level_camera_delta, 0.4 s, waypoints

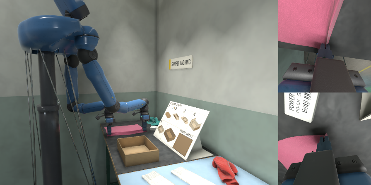R 41 435 1340, 0 100 0, 30 0 -95, 3. L -233 436 1254, 0 100 1, 30 1 -96, 3. Base. Camera 462, 0 10 100, 100 1 0

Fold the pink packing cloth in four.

R515497450500500500501 L515496451499500500501 B500500500
